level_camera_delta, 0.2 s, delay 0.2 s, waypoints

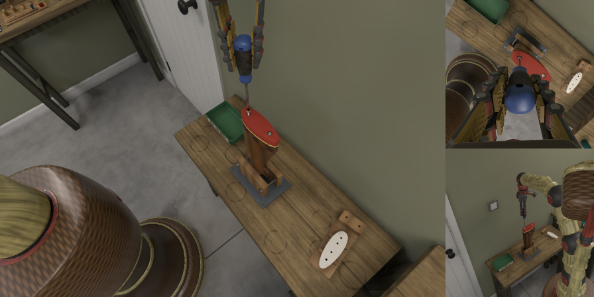R -1 311 381, 1 100 1, 97 -1 -25, 30. Base. Camera 813, -12 86 51, 99 13 0

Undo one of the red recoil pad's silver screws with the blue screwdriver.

R499505501499391499470 B500500500
